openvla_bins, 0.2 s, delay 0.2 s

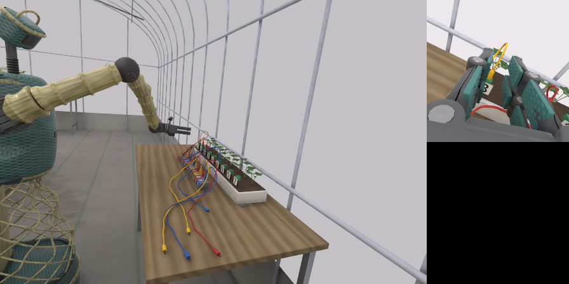R -186 -79 1572, 86 10 51, 50 12 -86, 24. Base. Camera 498, 10 -97 -23

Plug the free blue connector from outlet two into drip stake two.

105 130 99 108 106 131 61 128 128 128
